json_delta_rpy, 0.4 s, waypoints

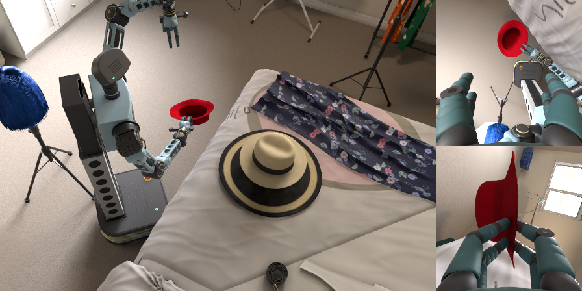R 443 188 658, 45 84 -31, -4 37 93, 0, tips 19 -6 129, 19 7 130, -19 5 130, -19 -8 129. L 398 300 1184, 0 0 -100, 0 -100 0, 112, tips 19 66 131, 19 -66 131, -19 -66 131, -19 66 131. Camera 71 -1253 2389, 22 56 -80, 95 -32 4

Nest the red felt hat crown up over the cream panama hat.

{"right": {"position": {"x": 0.0, "y": 0.0, "z": 50.0}, "rotation": {"roll": -3.5, "pitch": -19.9, "yaw": 5.7}, "thumb": {"thumb_x": -0.4, "thumb_y": 17.6, "thumb_z": -9.6}, "index": {"index_x": 0.0, "index_y": -32.9, "index_z": -26.0}, "middle": {"middle_x": 0.0, "middle_y": -27.2, "middle_z": -19.4}, "ring": {"ring_x": 0.0, "ring_y": 25.1, "ring_z": -15.0}}, "left": {"position": {"x": 0.2, "y": 0.0, "z": -0.6}, "rotation": {"roll": 0.0, "pitch": -0.1, "yaw": 0.0}}}
